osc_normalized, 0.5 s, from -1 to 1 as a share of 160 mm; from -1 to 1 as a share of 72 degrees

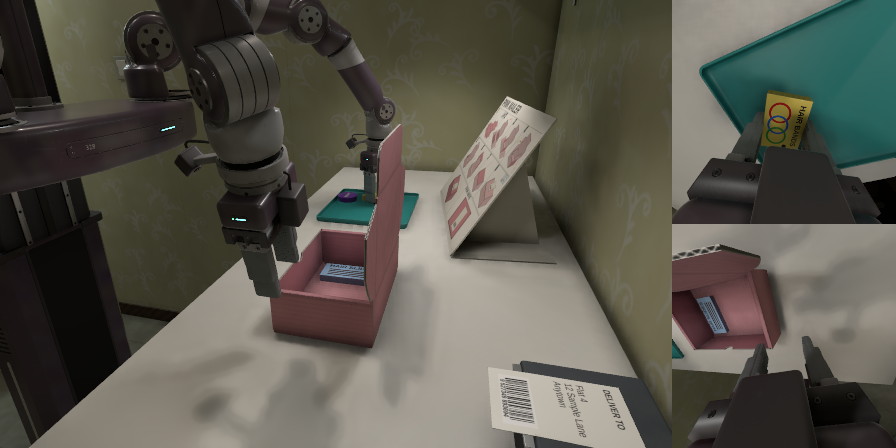R 450 -153 134, -1 26 -97, 0 -97 -26, 50. L 448 500 21, 0 1 -100, -53 -85 0, 54. Base. Camera 647 -552 365, -27 89 -37, 96 28 -3

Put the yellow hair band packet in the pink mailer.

[0.000, 0.000, 0.000, 0.000, 0.000, 0.000, -0.07, -0.001, 0.002, 0.240, 0.005, 0.003, 0.000, -0.08, 0.000, 0.000, 0.000]
